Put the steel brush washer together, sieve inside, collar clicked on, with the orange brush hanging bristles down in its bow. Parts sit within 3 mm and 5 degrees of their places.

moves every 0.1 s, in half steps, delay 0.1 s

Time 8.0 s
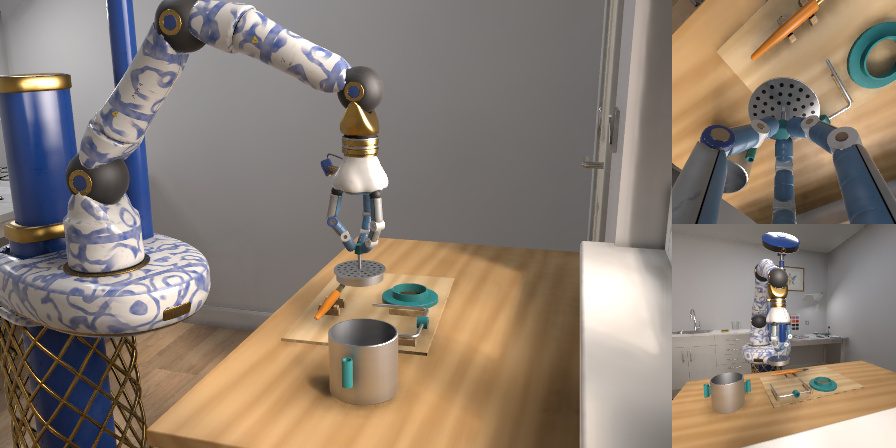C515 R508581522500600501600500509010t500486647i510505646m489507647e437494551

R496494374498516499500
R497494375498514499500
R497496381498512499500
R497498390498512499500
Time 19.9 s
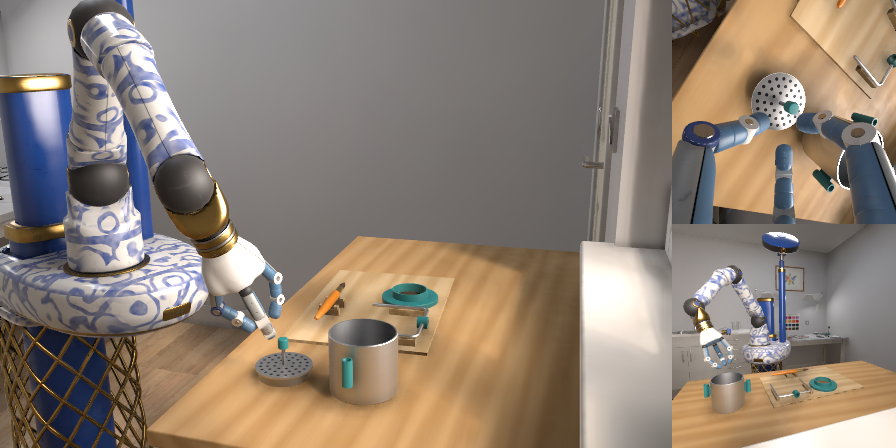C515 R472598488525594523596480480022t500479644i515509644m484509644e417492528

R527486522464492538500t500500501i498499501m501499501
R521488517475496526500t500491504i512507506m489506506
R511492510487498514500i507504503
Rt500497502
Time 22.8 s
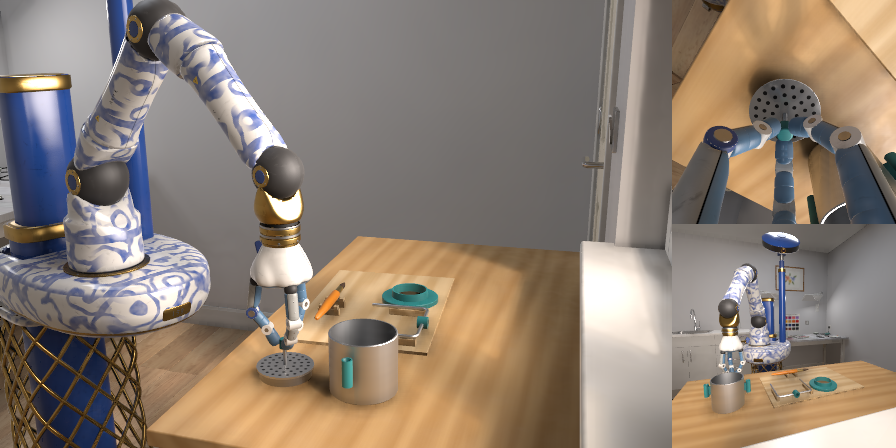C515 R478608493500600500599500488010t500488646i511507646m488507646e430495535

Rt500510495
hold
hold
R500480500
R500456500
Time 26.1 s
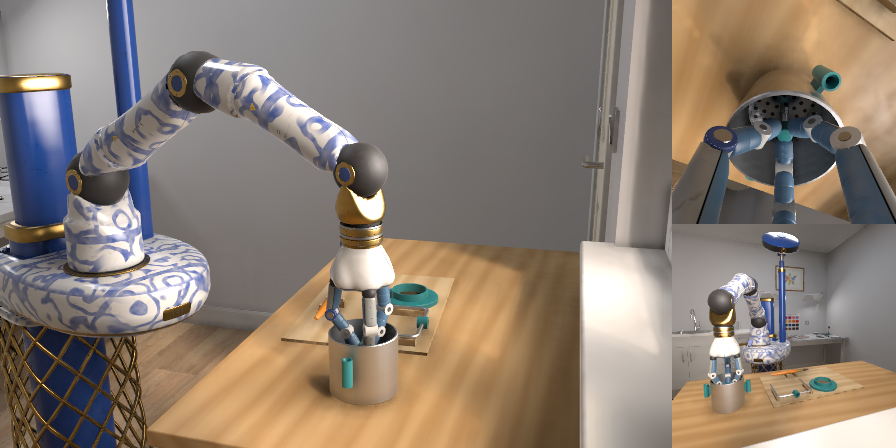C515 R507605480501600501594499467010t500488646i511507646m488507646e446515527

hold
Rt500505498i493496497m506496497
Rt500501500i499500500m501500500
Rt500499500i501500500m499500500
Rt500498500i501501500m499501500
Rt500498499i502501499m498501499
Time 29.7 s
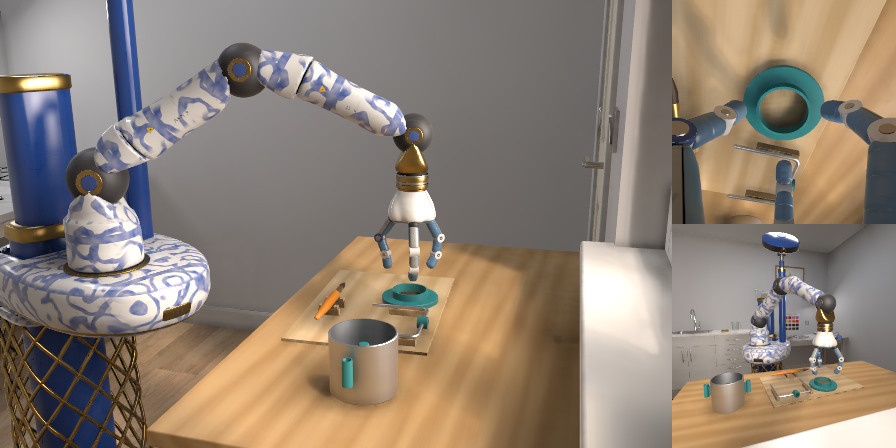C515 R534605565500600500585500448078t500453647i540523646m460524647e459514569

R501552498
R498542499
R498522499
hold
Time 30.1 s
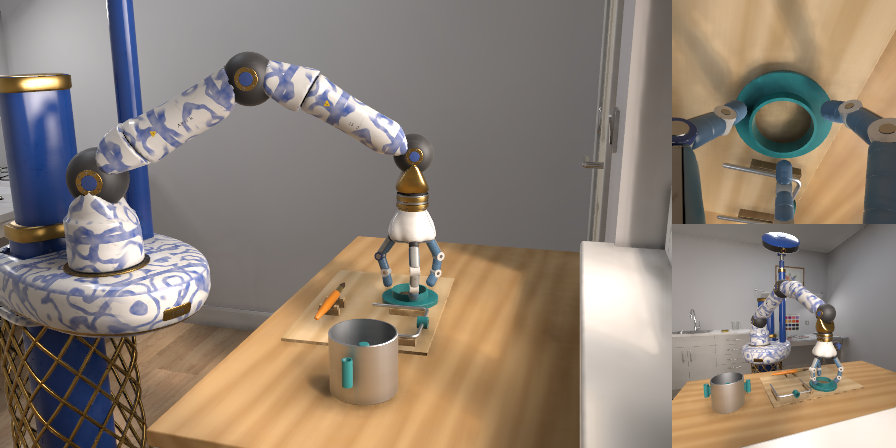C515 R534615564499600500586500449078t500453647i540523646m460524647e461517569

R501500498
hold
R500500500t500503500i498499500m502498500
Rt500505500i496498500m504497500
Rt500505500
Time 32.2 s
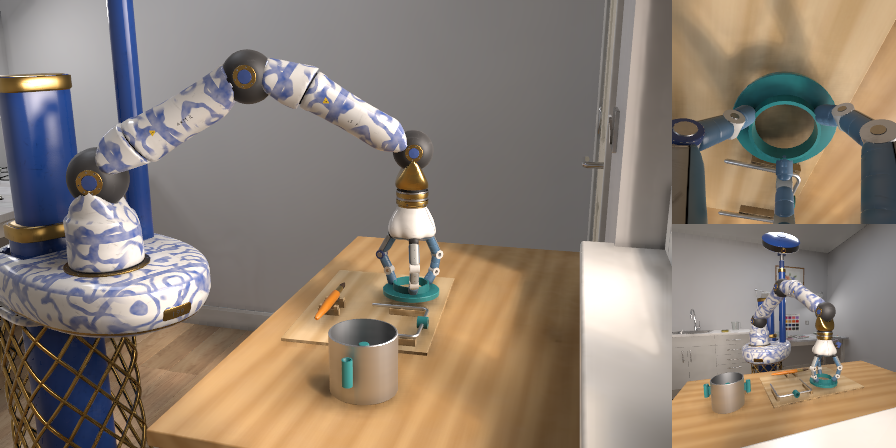C515 R534608563500600500586500449061t500462646i534521646m467519646e458513568

R479414432502506501500
R471426411500510500500i463477481
R467444398500510500500
R464458390500508500500
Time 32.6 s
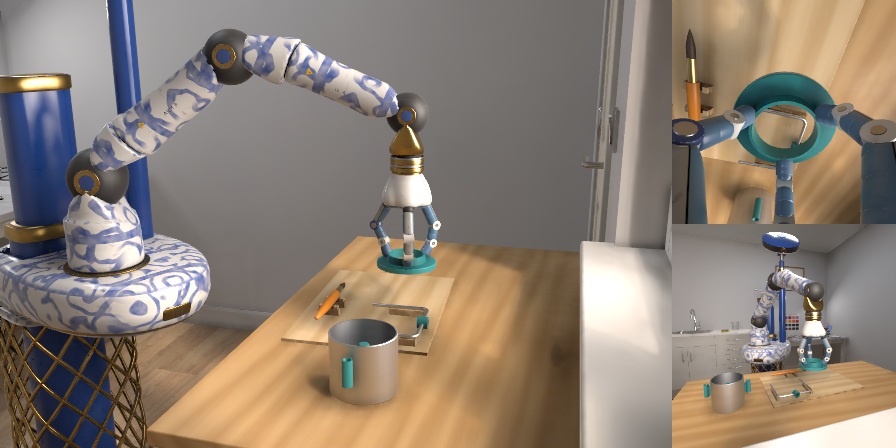C515 R529591547501600500583500444061t500462646i534520646m467519646e451504560

R465472384500508500500
R464482381500508500500
R464490381499508502500
R463494383499508502500
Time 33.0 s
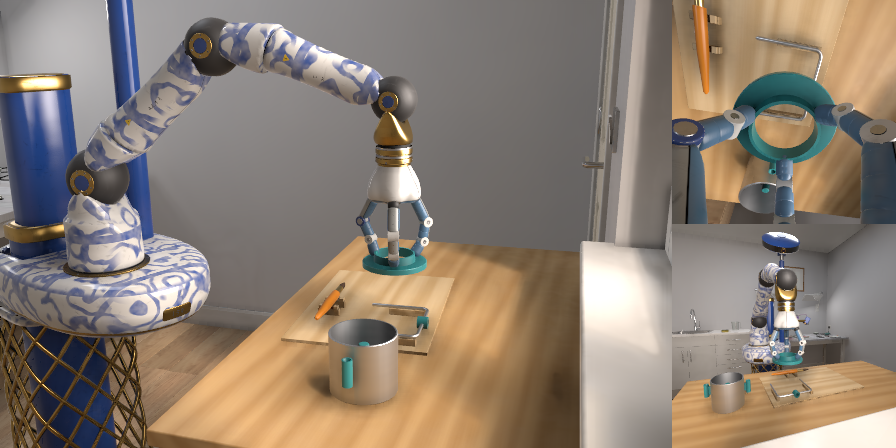C515 R521585521501600501579500439061t500462646i534520646m467519646e447503549

R463498383500510500500
R463500383500510500500
R465500388500508500500i463477480m535479482
R467498398500506500500
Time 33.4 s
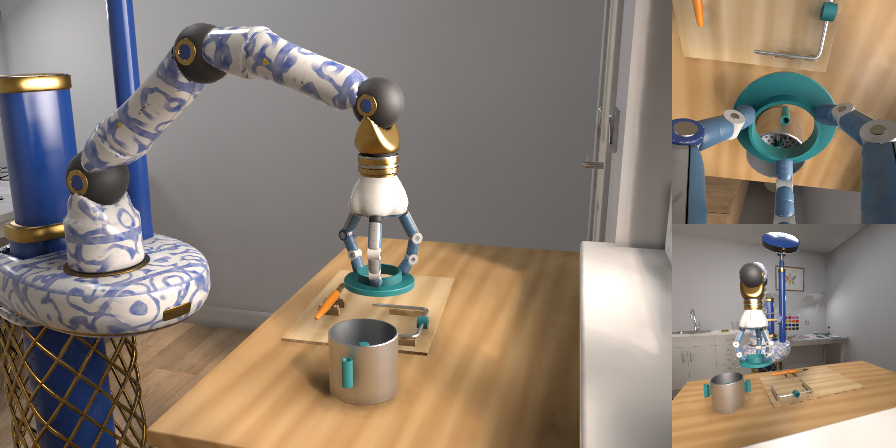C515 R512585495500600501575500434061t500462646i534520646m467519646e445507537

R473498421498504499500
R483498448
R492498474
hold
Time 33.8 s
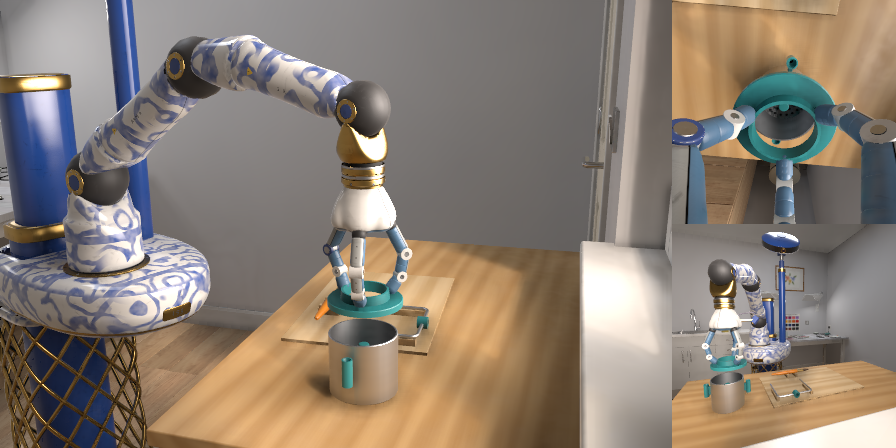C515 R507584480501600501573500432061t500462646i534520646m467519646e445511530

hold
hold
hold
R500518500
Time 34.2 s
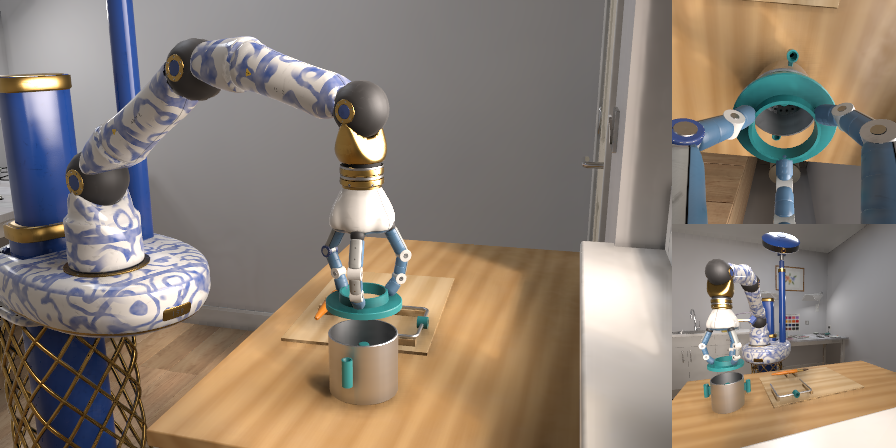C515 R507585479501600501573500432061t500462646i534520646m467519646e445511531

R497538501500502500500
R497544501
R499540502
R499532502i464476480
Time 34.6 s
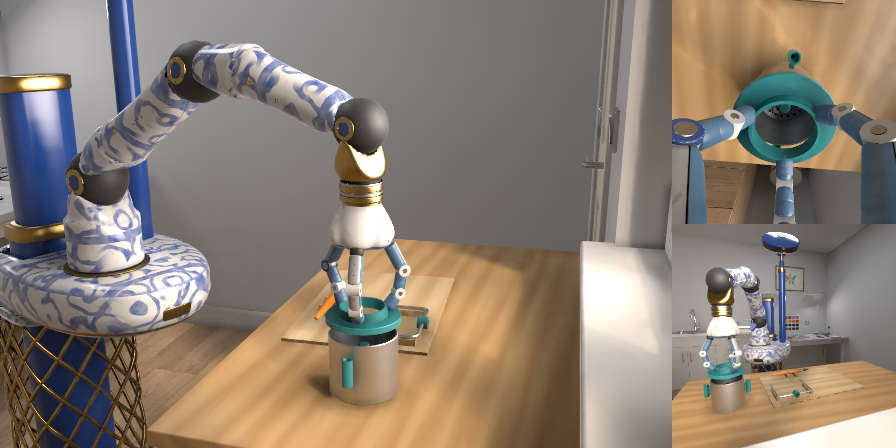C515 R507592480501600501573500431061t500462646i534520646m467519646e446512530

R500524500
R500520500
R500518500
R500520500
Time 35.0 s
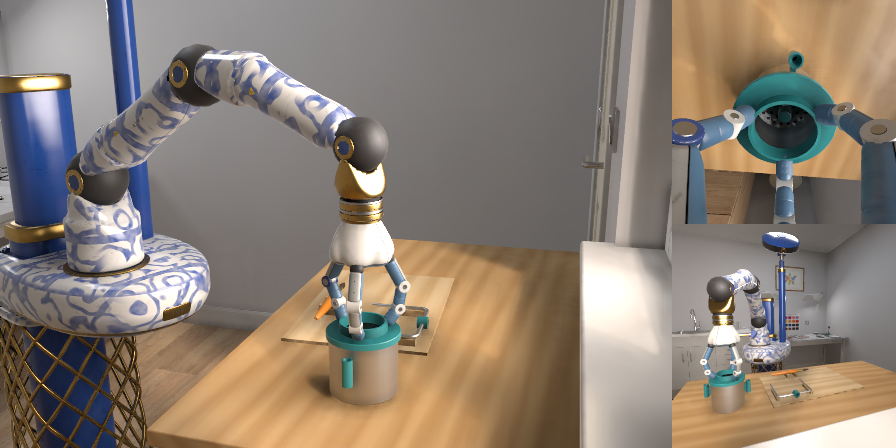C515 R507596480501600500573499431061t500462646i534520646m468519646e446513530

R500516500
R500510500i463479482
R500502500
R500496500
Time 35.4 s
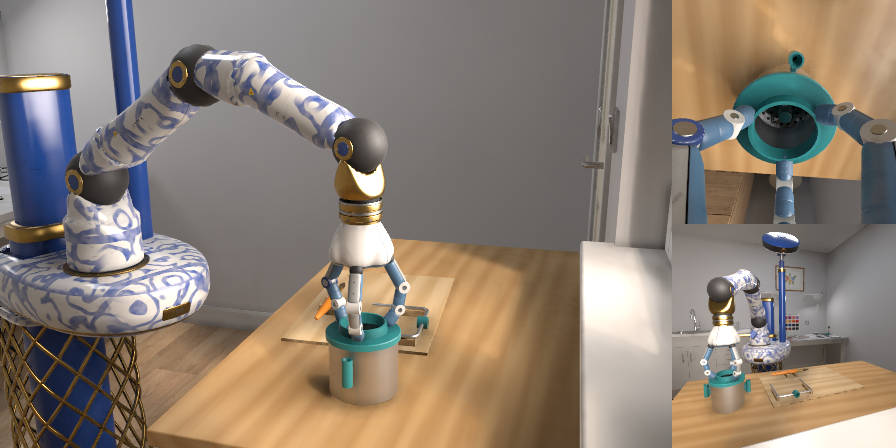C515 R507597480501600500573500431061t500462646i534520646m468519646e446513530

R500492500
R500492500
R500492500
hold
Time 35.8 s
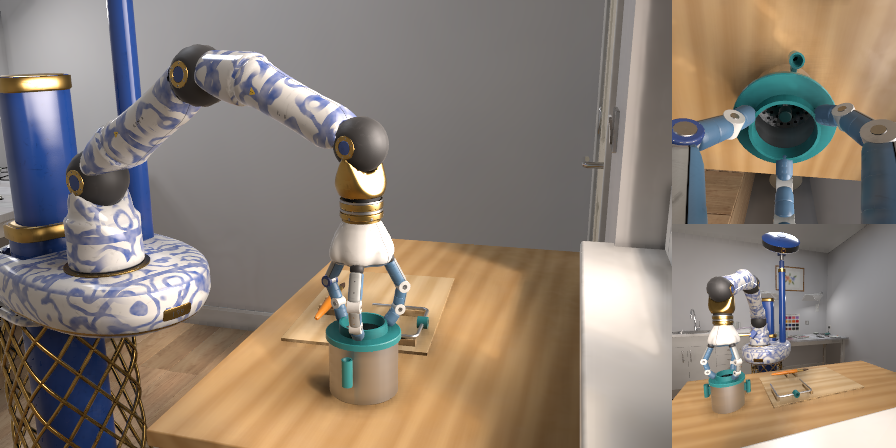C515 R507596480501600501573500432061t500462646i534521646m467519646e446513530

hold
hold
R500498500t500523492i472482488m528484488
R500500500t500508498i490494497m510494497
R499500502t500499500i500501500m499500500
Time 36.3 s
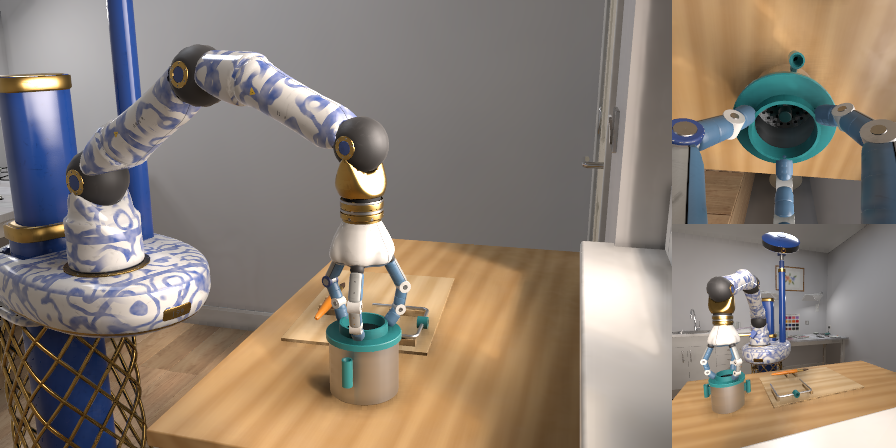C515 R507596480501600500573500431062t500461646i534520646m467519646e446513530

Rt500499500i501501500m499501500
Rt500499500i501501500m499501500
R498500499t500498500i501501500m499501500
Rt500495500i504502500m495502500
R500500500t500493500i506502500m494503500
Rt500495500i505502500
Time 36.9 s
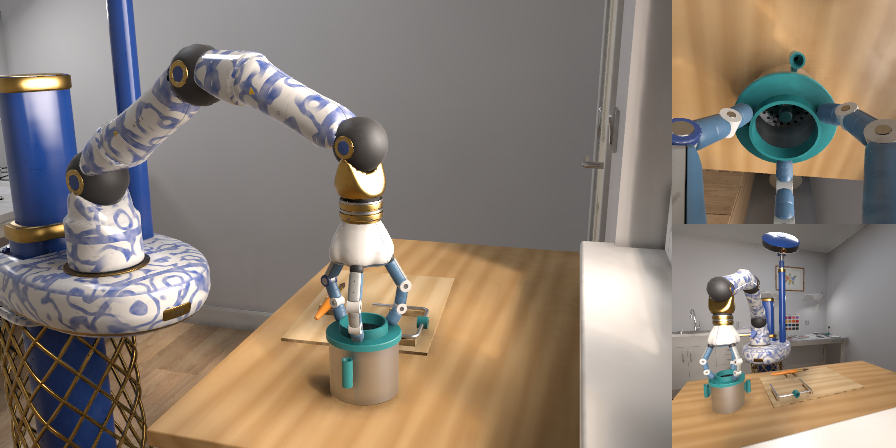C515 R507596480501600500573500432071t500457646i538523646m463522646e446513530

Ri502500500
R500496500t500501500i499499500m501499500
R500478500t500505500i493496500m507496500
R502456505500502500500t500502500i498499500m502499500
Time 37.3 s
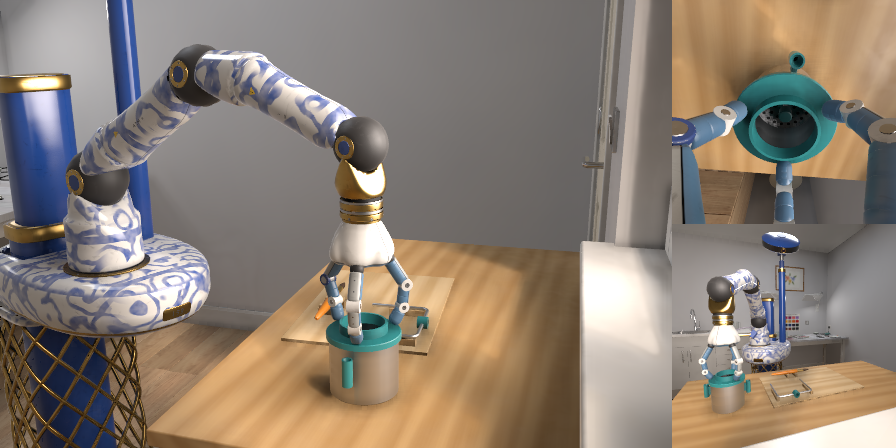C515 R507595480501600501573500432077t500454646i541524646m460523646e446512530

R512438526500512500500t500506500i493496499m506496500
R528436549499522497500t500499500i501501500m498501500
R544464574499530497500
R554496592499536497500
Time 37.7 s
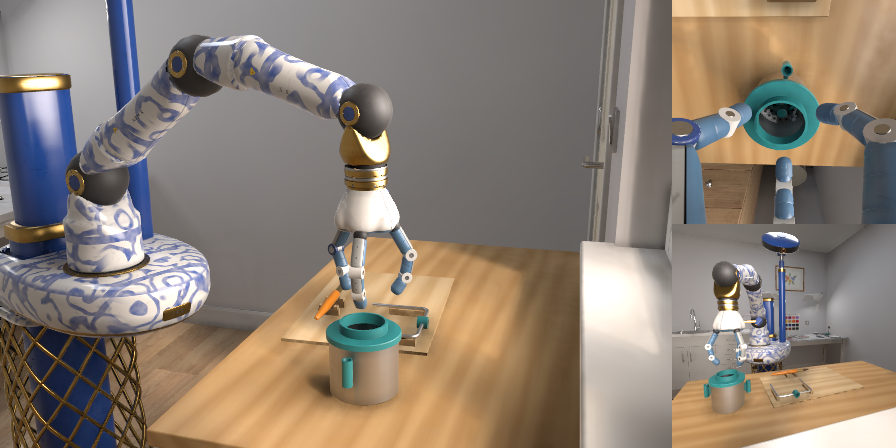C515 R511583487502600500564498423068t500457646i536521646m464521646e446508537

R556522597499536497500e527498559
R554538596500534496500i501500500
R552550591500532496500
R548556585502530496500
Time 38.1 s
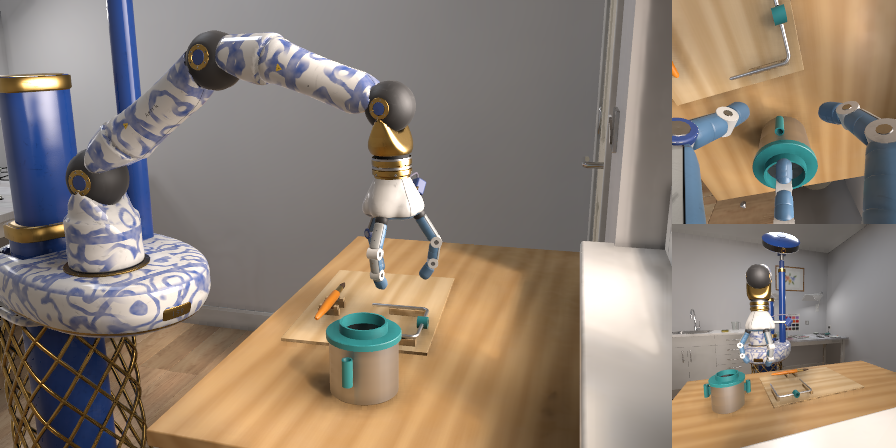C515 R524589508504600499541497409073t500455646i538522646m462522646e452509549

R546556580502526496500
R538552569499522497500
R527542550499514497500
R518528533501506498500
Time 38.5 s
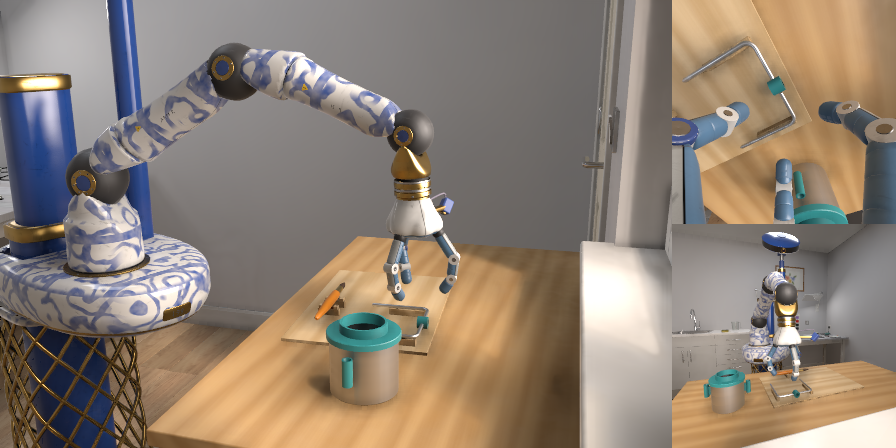C515 R533601525506600498523496403073t500455646i539522646m461522646e458514556

R508514515501502498500
hold
hold
hold
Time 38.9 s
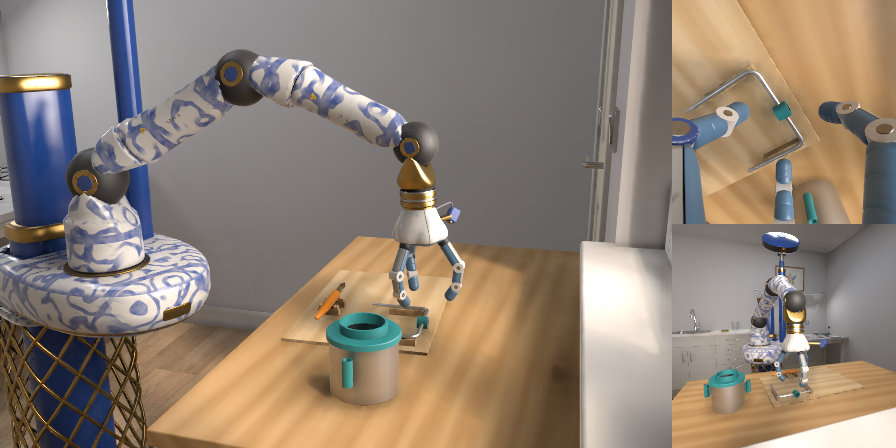C515 R535604528506600498522496402073t500455646i539522646m461522646e459515557

R501516498t500503500i497498500m503499500
R501532498500498500500t500504500i496498500m504498500
R503542499t500504500
R503544499t500504500i496498500m504498500
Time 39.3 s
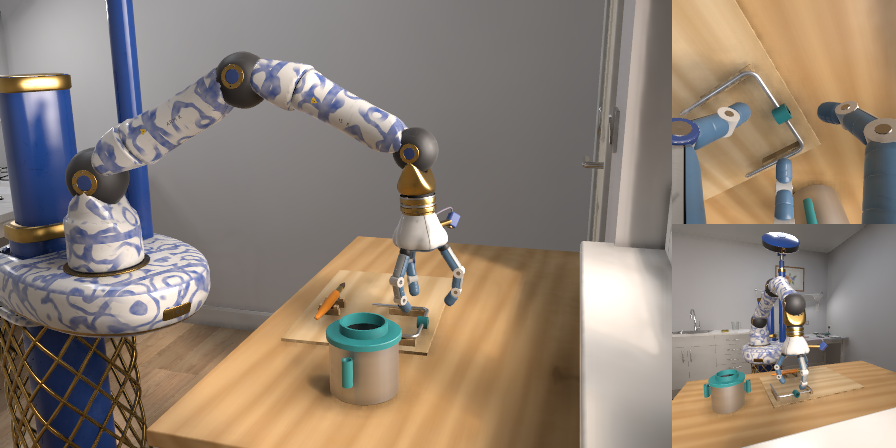C515 R535609527506600498523497403067t500458646i536521647m464521646e461518556

R501538498i496497499m504498500
R501530498t500512497i484491495m515491496
R500514500t500501500i498499500m502499500
R500504500t500510498i489494497m511493497
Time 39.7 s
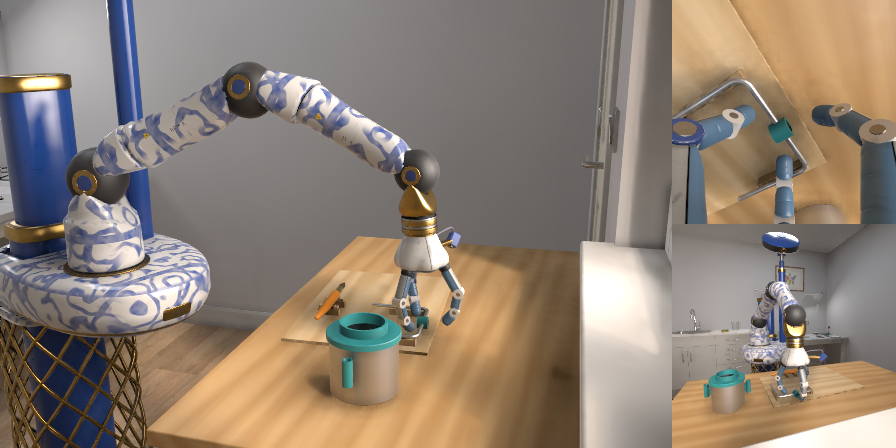C515 R536616527506600498523497403049t500466645i527516644m472516645e462521556

Rt500496502i507504503m494503502
hold
Rt500506502i493496502m507496502
Rt500515501i490494501m508495502
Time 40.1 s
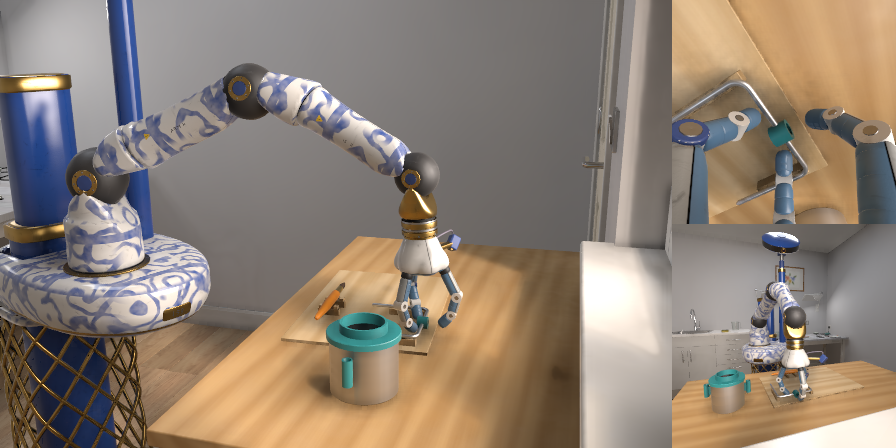C515 R536616527507600498523497403054t500464646i530518647m470517646e462521556

Rt500516500i489494500m509495501
Ri488493498m507496500
Ri487493496m505497499
Rt500501500i487493496
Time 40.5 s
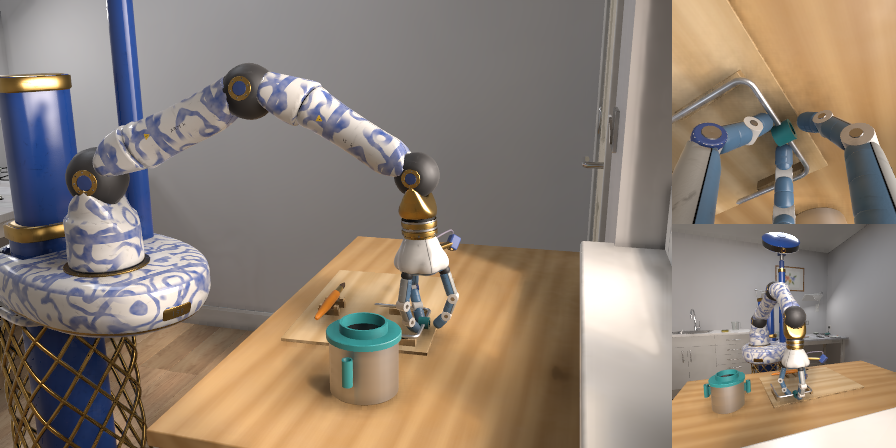C515 R536616527507600498523497403024t500481647i516510646m481511647e462521556

Ri488493495m503499499
Ri488492495m504498499
Rt500502499i488492494m506498498
Rt500503498m508499498
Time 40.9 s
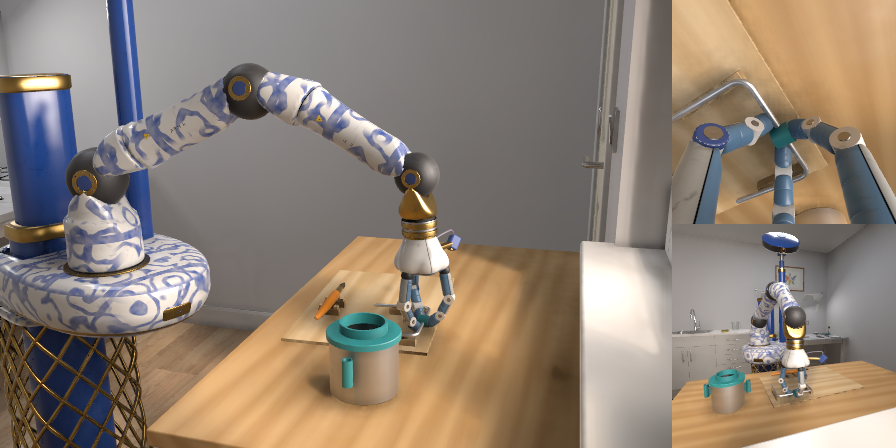C515 R536616527507600498523497403018t500479647i509505645m481509647e462521556

Rt500505497m509500497
Rt500506497m511501497
Rt500508496m512502496
R500494500
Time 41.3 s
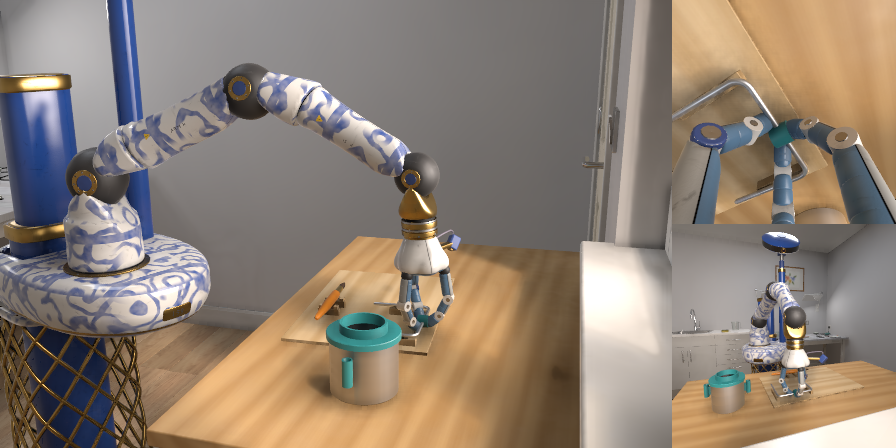C515 R536616527507600498523496403017t500480647i509504645m483509647e462521556

R497474501
R496450500499500497500
R490422493496500489500t500501501m500499499
R484404483491500478500t500501502m499498499
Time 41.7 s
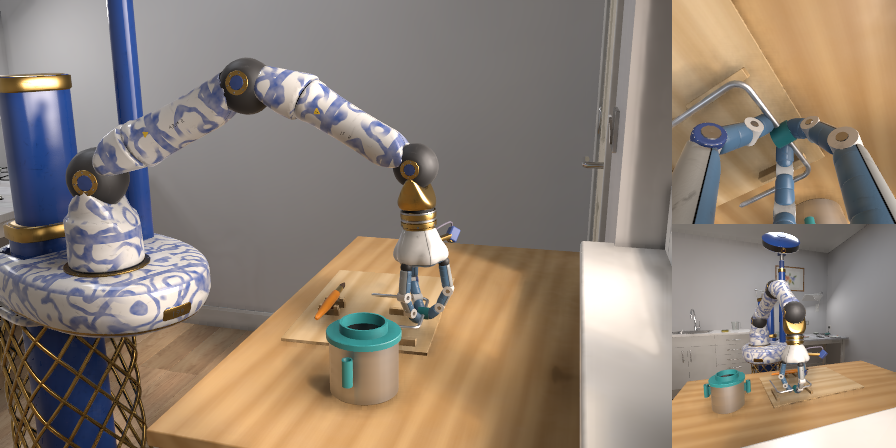C515 R535609527509600497523495403016t500481646i509505645m484510647e458514557

R478402476485502462500
R473412472479504450500t500504500m503500498
R471420468477504447500t500506498m506502498
R470428466479504446500t500508496m510504498
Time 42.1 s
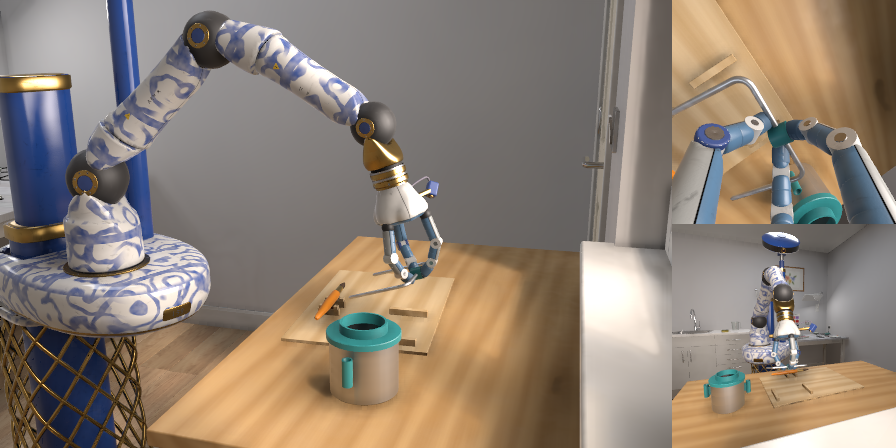C515 R531588521539591484516476404018t500479649i507505645m480508646e438492561

R470438461481504447500
R468444456480504449500
R467450453477504449500e425476440
R466452451477502447500t500500499m503499500e442488444
